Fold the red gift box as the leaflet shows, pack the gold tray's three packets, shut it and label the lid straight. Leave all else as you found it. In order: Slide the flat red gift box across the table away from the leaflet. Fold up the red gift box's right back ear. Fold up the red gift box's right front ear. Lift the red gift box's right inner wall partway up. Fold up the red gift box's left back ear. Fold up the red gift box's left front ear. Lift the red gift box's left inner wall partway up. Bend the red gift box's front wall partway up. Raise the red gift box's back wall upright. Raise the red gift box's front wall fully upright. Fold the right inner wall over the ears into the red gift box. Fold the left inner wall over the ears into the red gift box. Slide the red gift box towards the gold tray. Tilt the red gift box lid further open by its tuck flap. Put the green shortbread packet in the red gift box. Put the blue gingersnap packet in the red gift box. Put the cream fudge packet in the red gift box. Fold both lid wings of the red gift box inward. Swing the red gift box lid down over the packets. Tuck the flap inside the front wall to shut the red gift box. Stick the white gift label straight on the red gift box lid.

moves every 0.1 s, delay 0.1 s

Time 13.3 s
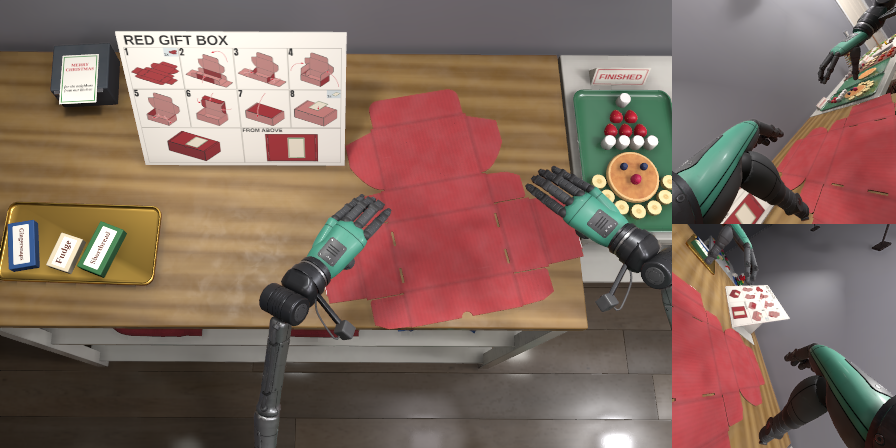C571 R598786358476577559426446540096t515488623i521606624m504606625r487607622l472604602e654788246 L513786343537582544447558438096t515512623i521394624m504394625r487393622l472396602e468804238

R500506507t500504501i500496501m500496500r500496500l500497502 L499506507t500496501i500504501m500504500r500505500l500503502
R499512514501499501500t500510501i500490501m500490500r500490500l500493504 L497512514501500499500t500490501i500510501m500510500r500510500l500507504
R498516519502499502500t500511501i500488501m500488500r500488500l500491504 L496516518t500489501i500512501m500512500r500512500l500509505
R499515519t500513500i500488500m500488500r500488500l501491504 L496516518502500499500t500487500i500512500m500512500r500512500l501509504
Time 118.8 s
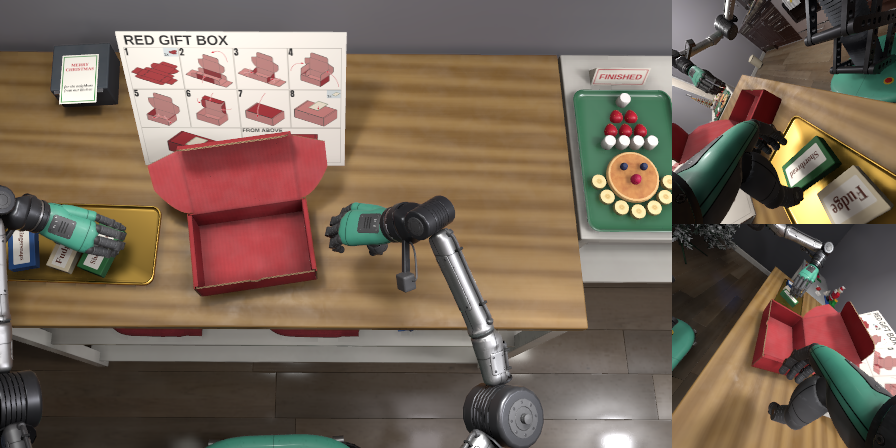C571 R508791339500600500402500520044t515518624i521577625m504576625r488577621l473579609e564768264 L384809349510597522408500539067t515494625i521412626m504412625r487412622l472410609e366775271

L502525503
L500522500t500498500i500501500m500503500r500502500l500505501
L500514500t500495500i500504500m500505500r500504500l500507501
Lm500505500r500504500l500506500
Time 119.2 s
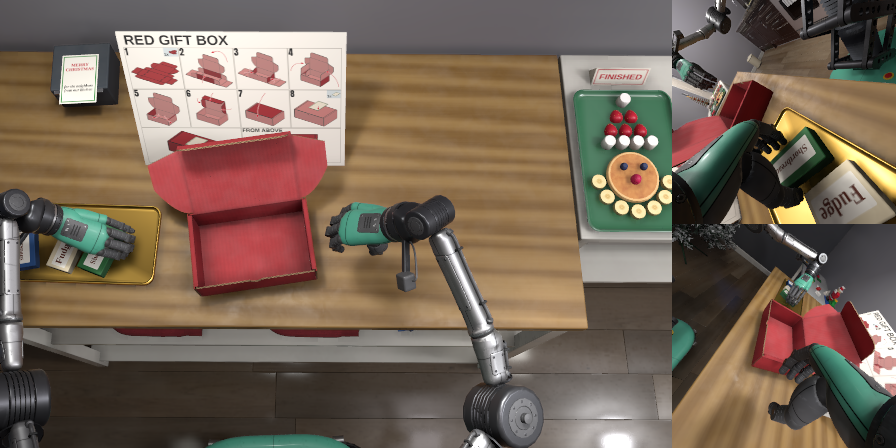C571 R508791339500600500402500520044t515518624i521577625m504576625r488577621l473579609e564768264 L385819351510597522408500539066t515494625i521412626m504413626r487412622l472412609e369777272

Lt500496500i500503500m500505500r500505500l500504500
Lt500496500i500504500m500505500r500505500l500504500
Lt500496500i500504500m500505500r500505500l500505500
Lt500496500i500504500m500505500r500505500
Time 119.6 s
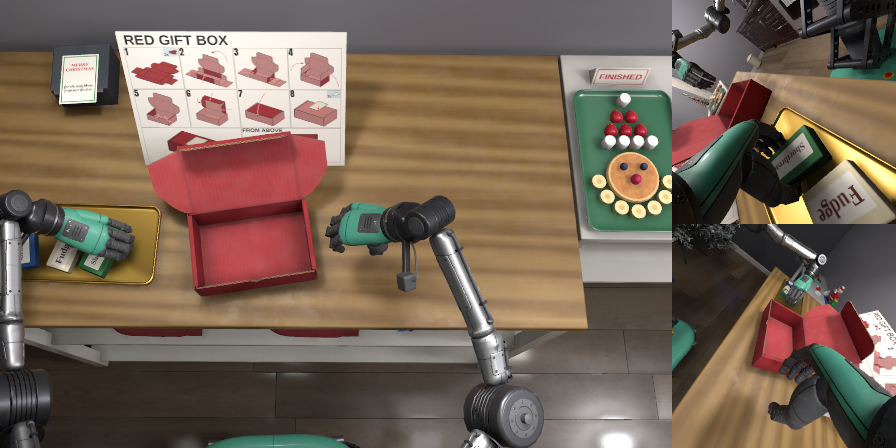C571 R508791339500600500402500520044t515518624i521577625m504576625r488577621l473579609e564768264 L385819351510597522408500539056t515489625i521415626m504420626r487418622l472419609e369777272

Lt500496500i500504500m500505500r500505500l500504500
Lt500501500i500505500m500501500r500505500l500505500
Lr500506500l500505500
Li500505500r500501500l500505500
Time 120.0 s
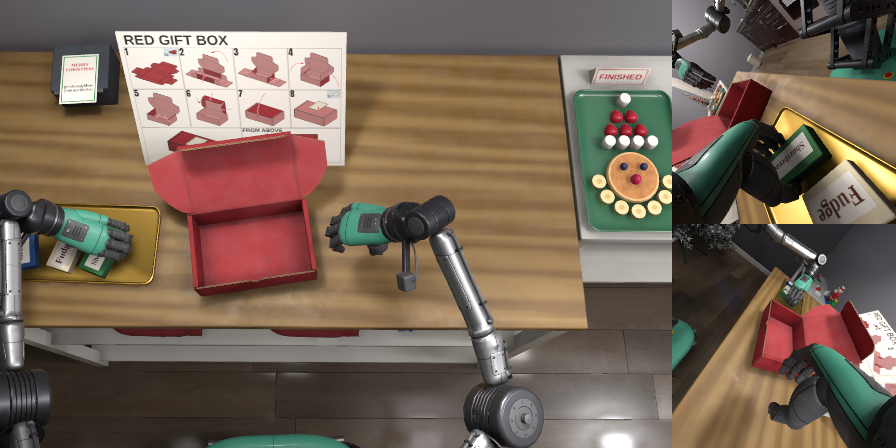C571 R508791339500600500402500520044t515518624i521577625m504576625r488577621l473579609e564768264 L385819351510597522408500539053t516489625i521419626m504423626r487424622l472425609e369777272

Li500505500l500505500
Li500505500l500505500
Li500506500l500505500
Li500506500l500505500
